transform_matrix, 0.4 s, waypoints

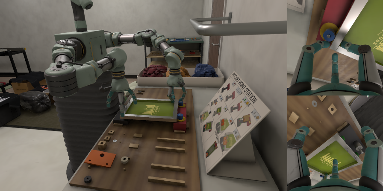R 327 -272 129, 0 -1 -100, -33 94 -1, 142, tips 0 -79 147, 69 39 147, -68 39 147. L 577 -69 88, 4 0 -100, -55 -84 -2, 36, tips 0 26 146, 22 -13 147, -22 -13 146. Base. Camera 620 -1028 521, -22 90 -39, 98 21 -6
right matrix: -0.944 -0.331 0.004 0.327 -0.331 0.944 -0.008 -0.272 -0.001 -0.009 -1.000 0.129; gripper: 0.142; thumb: 0.000 -0.079 0.147; index: 0.069 0.039 0.147; middle: -0.068 0.039 0.147
left matrix: 0.836 -0.548 0.038 0.577 -0.548 -0.836 -0.002 -0.069 0.033 -0.019 -0.999 0.088; gripper: 0.036; thumb: 0.000 0.026 0.146; index: 0.022 -0.013 0.147; middle: -0.022 -0.013 0.146
base: 0.000 0.000 0.000

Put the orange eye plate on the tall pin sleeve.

right matrix: -0.526 -0.851 0.013 0.357 -0.851 0.526 0.009 -0.299 -0.014 -0.007 -1.000 0.126; gripper: 0.109; thumb: 0.000 -0.065 0.146; index: 0.052 0.030 0.147; middle: -0.052 0.030 0.147
left matrix: 0.908 -0.417 0.033 0.551 -0.417 -0.909 -0.003 -0.022 0.031 -0.011 -0.999 0.136
